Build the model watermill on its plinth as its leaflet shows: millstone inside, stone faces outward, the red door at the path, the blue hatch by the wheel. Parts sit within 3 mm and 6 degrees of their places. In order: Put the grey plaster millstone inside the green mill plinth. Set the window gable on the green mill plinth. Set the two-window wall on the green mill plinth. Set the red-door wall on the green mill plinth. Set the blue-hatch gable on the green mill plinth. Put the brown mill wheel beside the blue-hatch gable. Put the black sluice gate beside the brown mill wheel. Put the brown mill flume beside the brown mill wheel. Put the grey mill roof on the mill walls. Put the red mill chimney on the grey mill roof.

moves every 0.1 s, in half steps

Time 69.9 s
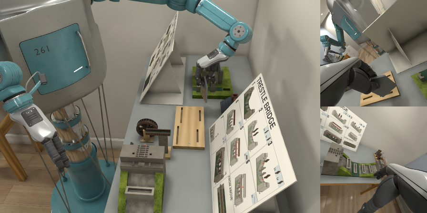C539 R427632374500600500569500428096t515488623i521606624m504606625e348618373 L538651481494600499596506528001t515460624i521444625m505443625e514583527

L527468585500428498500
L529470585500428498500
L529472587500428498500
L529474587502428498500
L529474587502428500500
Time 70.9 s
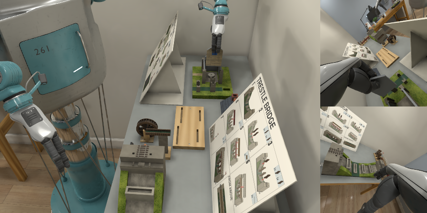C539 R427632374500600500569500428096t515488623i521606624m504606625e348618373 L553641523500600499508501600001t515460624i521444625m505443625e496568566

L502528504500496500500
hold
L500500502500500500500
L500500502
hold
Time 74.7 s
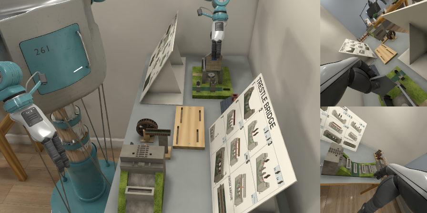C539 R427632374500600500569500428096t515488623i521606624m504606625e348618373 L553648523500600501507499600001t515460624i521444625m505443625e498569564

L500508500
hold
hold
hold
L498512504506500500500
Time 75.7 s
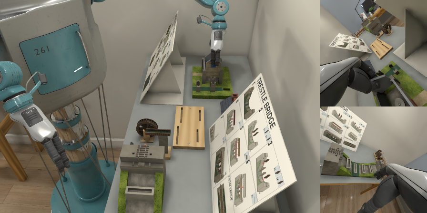C539 R427632374500600500569500428096t515488623i521606624m504606625e348618373 L553657524501600509507491599001t515460624i521444625m505444624e500572562

L500536500504500500500
L500532500
L500524500
L500514500
L500506500
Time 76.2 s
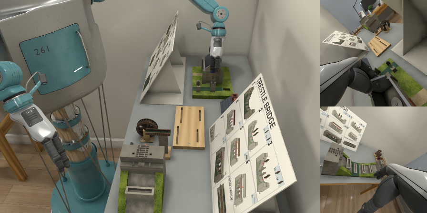C539 R427632374500600500569500428096t515488623i521606624m504606625e348618373 L553665524501599511507489599001t515461624i521445625m505444624e501575559

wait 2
Lt501493498i500504499m500502500
Lt501500500i500500501m500500501
Lt500501500i500499500m500499500
Lt500501500i500498500m500498500
Lt500502499i500498499m500497499
Lt500502500i500497500m500497500
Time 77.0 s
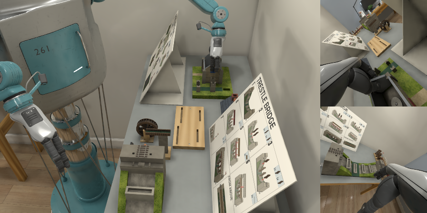C539 R427632374500600500569500428096t515488623i521606624m504606625e348618373 L553665524501599511507489599006t515463624i521442625m504441624e501575559

Lt500503500i500497500
Lt500504500i500498500
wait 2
Li500499500
hold
Lm500499501
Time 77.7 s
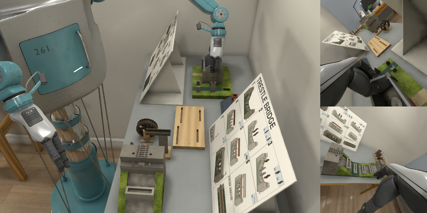C539 R427632374500600500569500428096t515488623i521606624m504606625e348618373 L553665524501599511507489599013t515467624i521439625m504440625e501575559

hold
L500486500
L500460500
L493442484
L476442457
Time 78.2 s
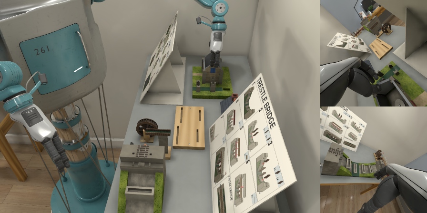C539 R427632374500600500569500428096t515488623i521606624m504606625e348618373 L552656522501599511507489599013t515467624i521439625m504439626e500572562

L463454427498500500500t500506500i500494500m500494500
L452474406t500508500i500492500m500492500
L446490396496500500500
L444494392t500504500
L442494392496500500500
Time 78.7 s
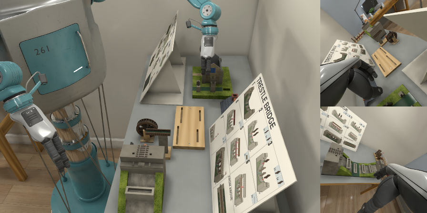C539 R427632374500600500569500428096t515488623i521606624m504606625e348618373 L538651496501600509507491599029t515475624i521431625m504431626e499570563

L436494394494500500500
L428492401494502502500
L420492409494502502500
L415494415492500500500
L411500420492500500500
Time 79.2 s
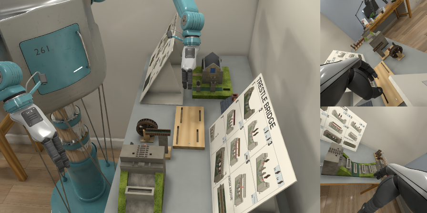C539 R427632374500600500569500428096t515488623i521606624m504606625e348618373 L520649473501600505508495600029t515475624i521431625m504431626e502574558

L407506422494500502500
L405512424494500502500e524528457
L405516428
L405518428494500500500
L409524432
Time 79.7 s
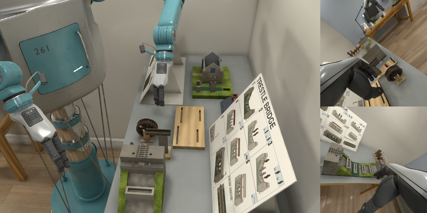C539 R427632374500600500569500428096t515488623i521606624m504606625e348618374 L492653452500600500509500600029t515475624i521431625m504431626e508583545

L419526437496500500500
L440532454
L467542475498500500500
L488538492
hold
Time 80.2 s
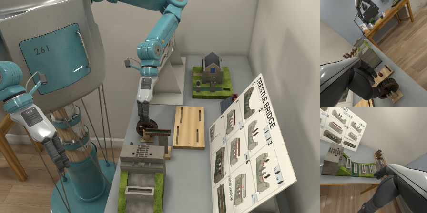C539 R427632374500600500569500428096t515488623i521606624m504606625e348618374 L481662444500600498509502600029t515475624i521431625m504431626e509595534

L500504500
hold
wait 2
L500514500498502500500
L500526500
L500530500
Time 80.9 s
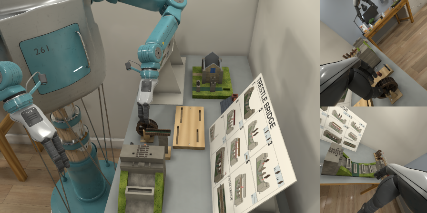C539 R427632374500600500569500428096t515488623i521606624m504606625e348618374 L481665443500600497509503600029t515475624i521431625m504431626e508597534

L502526500t500496500i500502500m500503500
L500520500t500494500i500504500m500506500
L500514500
Lt500495500i500504500m500506500
Lt500496500i500504500m500506500
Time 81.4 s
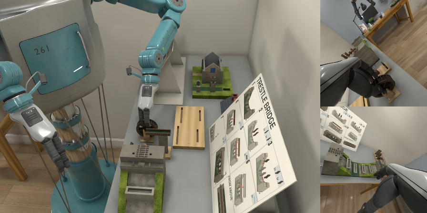C539 R427632374500600500569500428096t515488623i521606624m504606625e348618374 L481669443500600497509503600019t515470624i521435625m504437626e507599533

Lt500501500i500504500m500501499
Li500505500
Lt500495499i500501500m500503499
Lt501488497i499503499m500506499
Lt502482495i499507497m500507498
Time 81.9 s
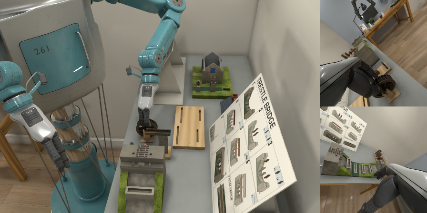C539 R427632374500600500569500428096t515488623i521606624m504606625e348618374 L481669443500600497509503600016t515470625i521438626m504438626e507599533

Lt502483495i499509497
Lm500507497
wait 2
L500492500t501483495m500507497
L500480500
L500468500
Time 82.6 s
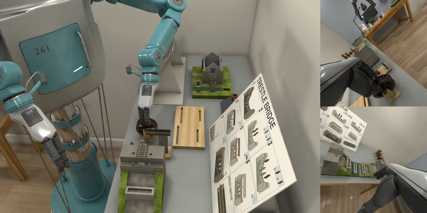C539 R427632374500600500569500428096t515488623i521606624m504606625e348618374 L481668443500600497510503600015t515468624i521438625m504439626e508598534

L500458500
L500448500e512470504
L500444500
L500464500
hold
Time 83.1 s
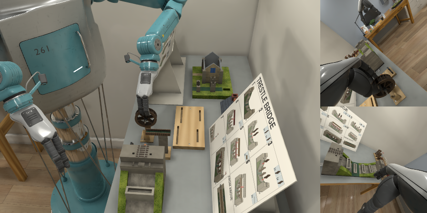C539 R427632374500600500569500428096t515488623i521606624m504606625e348618373 L481656443500600497509503600015t515468624i521438625m504439626e510592535

hold
hold
L508480510
L521462521
L546464544500502500500
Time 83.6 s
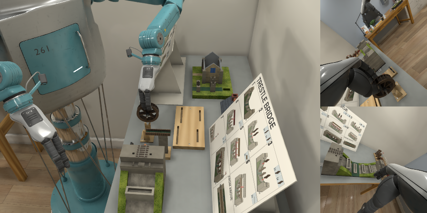C539 R427632374500600500569500428096t515488623i521606624m504606625e348618373 L484651446500600497510503599015t515468624i521438625m504439626e510589538

L567478563
L579486577
L581488581t500484495m501508497
L579490577500502500500
L577492573
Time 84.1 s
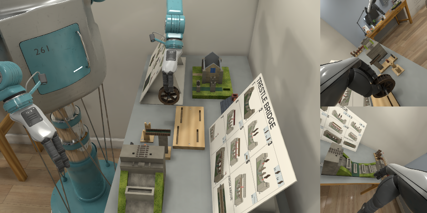C539 R427632374500600500569500428096t515488623i521606624m504606625e348618374 L505647466500600497511503599015t515468624i521438625m504439626e503575557

L577492573
L577492575502502500500
L579494579
L581494581
L583494583500502500500
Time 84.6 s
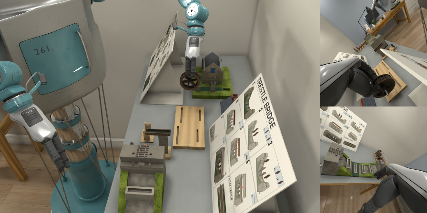C539 R427632374500600500569500428096t515488623i521606624m504606625e348618373 L526645487500600497512503599015t515468624i521438625m504439626e497568565

L585494583
L585496583500502500500
L585498583
L577504575502502500500
L567512563502502500500
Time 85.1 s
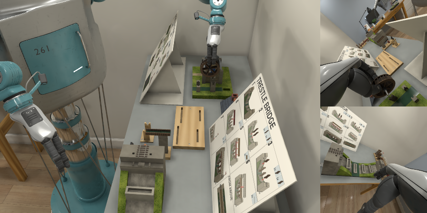C539 R427632374500600500569500428096t515488623i521606624m504606625e348618373 L548645508499600497513503599015t515468624i521438625m504439626e498569564

L544528542
L521540521
L506528508
L500510500
hold
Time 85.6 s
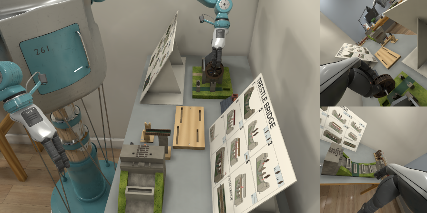C539 R427632374500600500569500428096t515488623i521606624m504606625e348618373 L552651512499600497514503599015t515468624i521438625m504439626e501572560

hold
hold
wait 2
L500520502
L500542502500498500500
L500550500
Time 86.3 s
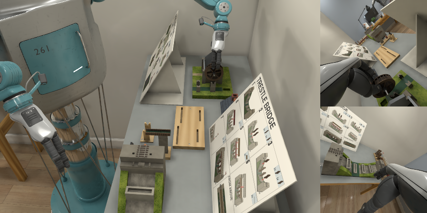C539 R427632374500600500569500428096t515488623i521606624m504606625e348618373 L552655512500600497513503599015t515468624i521438625m504439626e502574559

L500542500
L500526500
hold
hold
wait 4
Lt500485495i500508497m500509496
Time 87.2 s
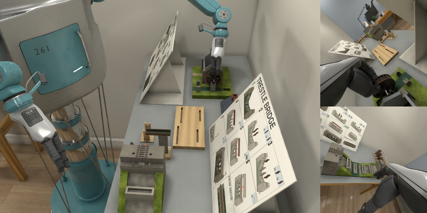C539 R427632374500600500569500428096t515488623i521606624m504606625e348618373 L552661512500600497513503599015t515468624i521438625m504439626e503576557

L500502498498498500500
L500504498
L500508500
L500510500
L500510500
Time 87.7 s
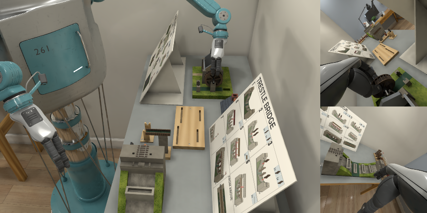C539 R427632374500600500569500428096t515488623i521606624m504606625e348618373 L552662512500600497512503599015t515469624i521439625m504439625e503577556

L500510500
L500510500
L500510500
L500510500
L500508500
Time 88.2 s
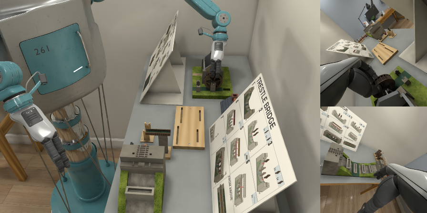C539 R427632374500600500569500428096t515488623i521606624m504606625e348618373 L552665512500600497512503599015t515469624i521439625m504439625e503579555

L500504500
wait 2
Lt500492498i500503499m500504498
Lt500501500i500501500m500501500
Li500499500m500499500
Lt500502500i500498500m500498500
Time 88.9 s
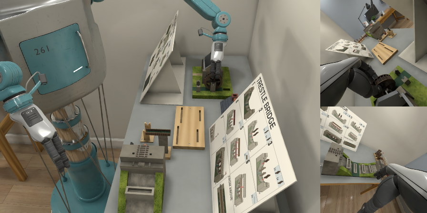C539 R427632374500600500569500428096t515488623i521606624m504606625e348618373 L552665512500600497512503599018t515471625i521437625m504438626e503579555

Lt500502500i500498500m500498500
Li500498500m500498500
hold
Li500499500m500498500
hold
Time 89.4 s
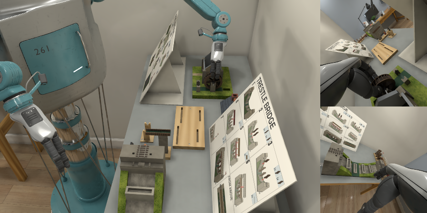C539 R427632374500600500569500428096t515488623i521606624m504606625e348618373 L552665512500600497512503599022t515472625i521435625m504435626e503579555

hold
hold
hold
L500488500
L500466500
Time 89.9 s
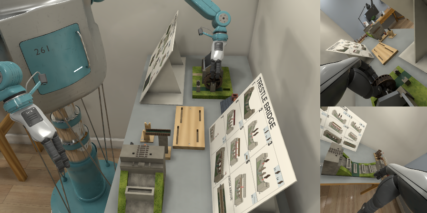C539 R427632374500600500569500428096t515488623i521606624m504606625e348618373 L552664512500600497512503599022t515472625i521435625m504435626e503578556

L500446500
L500440500
L500452500
hold
hold
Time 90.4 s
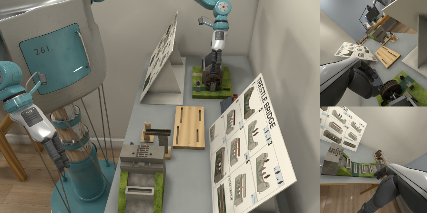C539 R427632374500600500569500428096t515488623i521606624m504606625e348618373 L552653512500600497512503599022t515472625i521435625m504435626e501573560

hold
L500500500
hold
Lt500501500i500497501m501500499
Lt500509502i499488503m501507494
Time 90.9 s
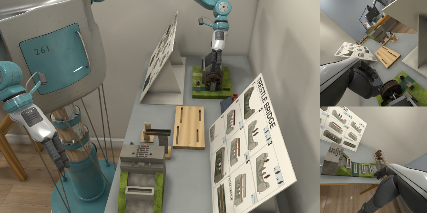C539 R427632374500600500569500428096t515488623i521606624m504606625e348618373 L552653512500600497512503599024t515473625i521433626m504435625e501573560

Lt500523502i497474502m501519477
Lt500531500i495467499m501520462
Lt500531497i495472496m501514462
Li498484496m500504476
Li499494498m501501490
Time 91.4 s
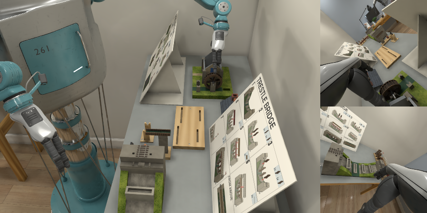C539 R427632374500600500569500428096t515488623i521606624m504606625e348618373 L552653512500600497512503599068t515510624i516397625m505457580e501573560

Lm501500494
Lm501500495
Li499498499
L492496490500508500500
L475492473500524500500t501500500
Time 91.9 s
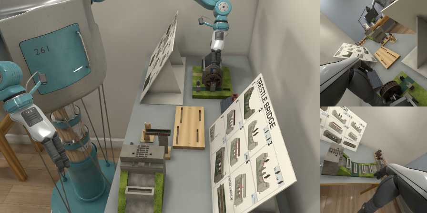C539 R427632374500600500569500428096t515488623i521606624m504606625e348618373 L551652510500600497516503599070t515512623i515397625m506457574e501573560

L454486454500542500500
L437484436500558500500
L429480425500568500500t500490501i500506500
L423480421502572500500t500485501i500511500
L421480419502574500500t500485501i500512500
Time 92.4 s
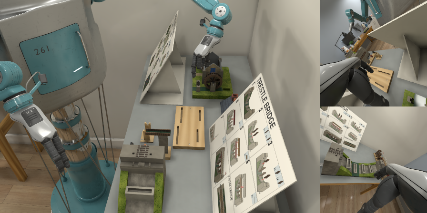C539 R427632374500600500569500428096t515488623i521606624m504606625e348618373 L533648492499600498567502574054t515501624i515407625m506457574e504575555

L421480419500574500500t500487500i500511500
L423480423500574502500t500487500i500513500e530518441
L423480427500574502500t500486500i500513500
L423482431500576502500t500488500i500512500
L423484435500576500500t500490500i500512500
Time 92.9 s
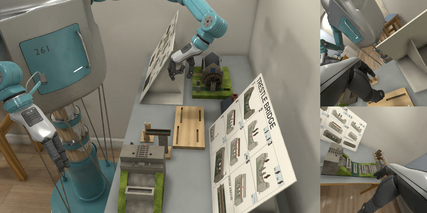C539 R427632374500600500569500428096t515488623i521606624m504606625e348618373 L512643473497600499599503514026t515482624i515425625m506457574e512581538

L424486439500574500500t500492500i500511500
L424488443500574500500t500492500i500505500
L428496441500574500500t500497500i500504500e512514395
L431506439502574500500t500497500e503514386
L433516435502574500500t500498499i500505499e493520378
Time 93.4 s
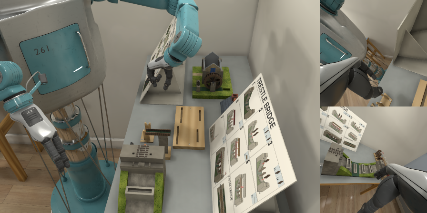C539 R427632374500600500569500428096t515488623i521606624m504606625e348618374 L493642457498600502585502447014t515474624i515434625m506457574e515586512

L435528431500574502500t500498500i500501500e483514373
L437540424500574502500e473496365
L441550422500574500500e458490362
L443558420498574498500i500499500e441494364
L445562418498574500500e425506375
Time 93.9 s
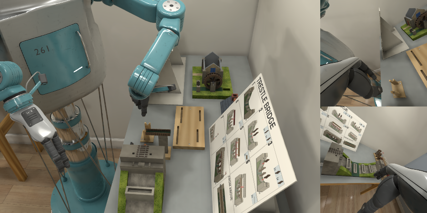C539 R427632374500600500569500428096t515488623i521606624m504606625e348618373 L477654437499600503532503405012t516473624i515434625m506457574e505586477

L449562422498570500500
L453566432498564500500
L464564449498546500500
L481558475498524498500
L496542492
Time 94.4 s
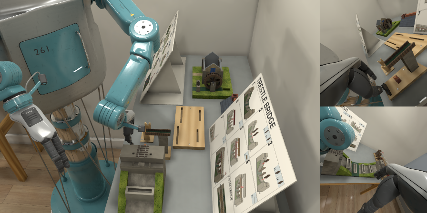C539 R427632374500600500569500428096t515488623i521606624m504606625e348618373 L468670424500600503491503400012t516473625i515434625m506457574e485594457

L500522500498502500500
L500506500
hold
hold
hold
L498512502
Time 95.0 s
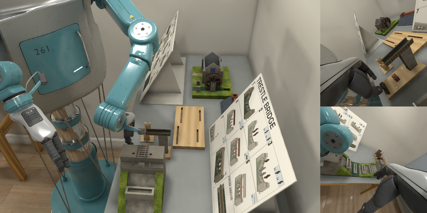C539 R427632374500600500569500428096t515488623i521606624m504606625e348618373 L468672424500600503490503400012t516473625i515434625m506457574e484595457

L498526502
L498532502
L498528500t500497500i500502500
L500520500t500495500i500504500
L500512500t500495500i500504500e494516504
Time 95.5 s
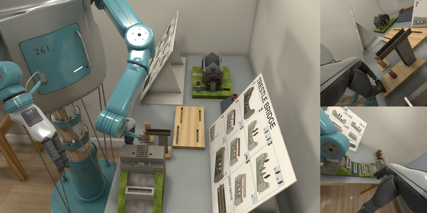C539 R427632374500600500569500428096t515488623i521606624m504606625e348618373 L467679424500600503491503400008t516470625i516436625m506457574e481599457

L500508500t499495500i500505500
L500504500500498500500t499495500i500505500
Lt499500500i500505500
Lt500501500i500505500
Lt501495499i501504499
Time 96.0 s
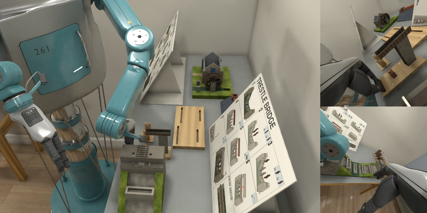C539 R427632374500600500569500428096t515488623i521606624m504606625e348618373 L467679424500600503491503400004t515468625i516442626m506457574e481601457

Lt501487496i501508497m500500498
Lt502481494i502513495m500500497
Li503514494m500500497
Li503515494m500500497
Lm500500497
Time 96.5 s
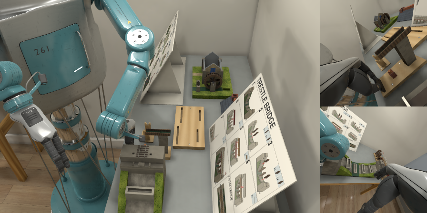C539 R427632374500600500569500428096t515488623i521606624m504606625e348618373 L467679424500600503491503400001t515465624i517442625m507457570e481601457

Lt502483494m500500497
L500494500m500500497
L500486500
L502476500m500500497
L500464500
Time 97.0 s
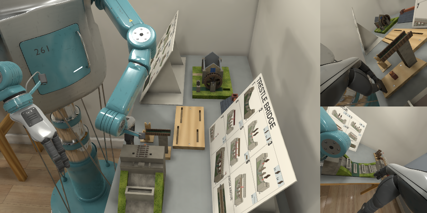C539 R427632374500600500569500428096t515488623i521606624m504606625e348618373 L468676424500600502491502400001t515465624i517442625m507457566e482599458

L500466500t502484495m500500497
hold
hold
Lm500499499
hold
L500496500
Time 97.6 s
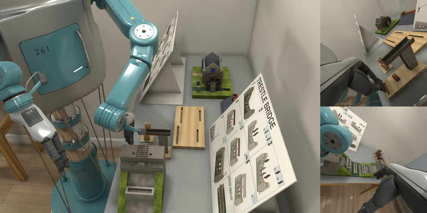C539 R427632374500600500569500428096t515488623i521606624m504606625e348618373 L467672424500600503491503400001t515465624i517442625m507456563e484597458

L500472502500496500500
L502442504500490500500
L508422508500470500500e541452514
L515416513500448500500e551444524
L517432517500432502500e554460538
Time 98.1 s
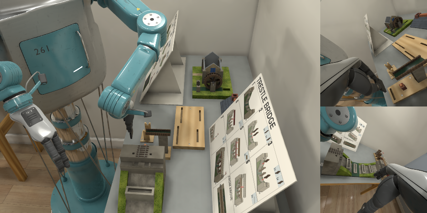C539 R427632374500600500569500428096t515488623i521606624m504606625e348618374 L469660426500600502507502400001t515465624i517442625m507456563e492589461

L519452519500424502500
L519466519502422502500
L519468519502422502500t503484494m500499499
L519470521500422502500e547492572
L519470521500422502500
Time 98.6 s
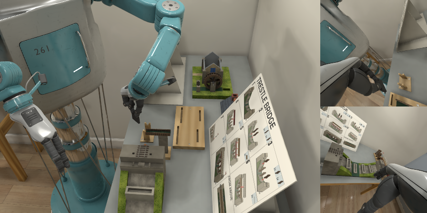C539 R427632374500600500569500428096t515488623i521606624m504606625e348618374 L474647431498600501574502433001t515465624i517441625m507455563e506586477

L519472521500424502500
L521474521500424500500
L523474521500422500500
L525474521500422502500
L527478523500424502500
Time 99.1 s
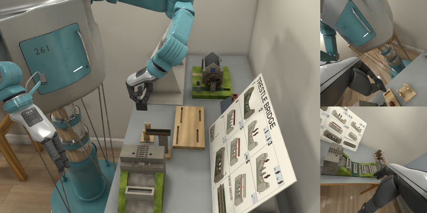C539 R427632374500600500569500428096t515488623i521606624m504606625e347618374 L479640436498600499600502498001t516465624i517441625m507455562e514584501

L527480523500424502500
L527482523500424502500
L529482523500424500500e498478594
L533484525500422500500e494470588
L535486525498422500500
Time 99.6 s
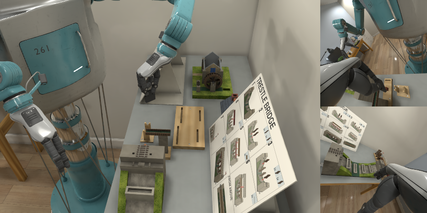C539 R427632374500600500569500428096t515488623i521606624m504606625e348618374 L487635442499600498578502563001t516465624i517441625m507455562e515578526

L535490523498426500500
L533492523500428502500
L533494523500432502500
L533494521500436500500
L533496521500438500500
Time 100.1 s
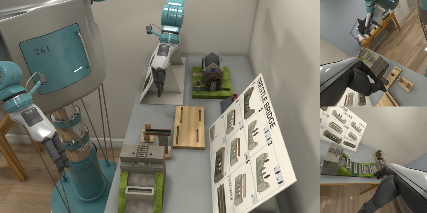C539 R427632374500600500569500428096t515488623i521606624m504606625e348618373 L497633448500600497524503597001t516465624i517441625m507455562e511575543

L533498521500440500500
L535498521500438500500
L537498521500436500500
L539498522498430500500
L543498524498426498500
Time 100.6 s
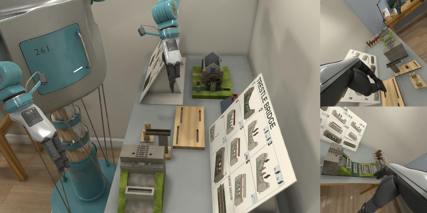C539 R427632374500600500569500428096t515488623i521606624m504606625e348618373 L506632454502600497466503594001t516465624i517441625m507455562e507574550

L543498526500424498500
L543500528500424500500
L541504530500422500500
L539508534500422500500e513506471
L538512539502422500500
